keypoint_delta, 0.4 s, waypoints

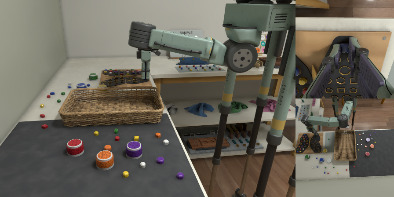R -13 398 1240, -1 100 0, 13 0 -99, 14. Base. Camera 437, 0 40 92, 100 0 0

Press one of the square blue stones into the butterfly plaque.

R500517500502499485498499514
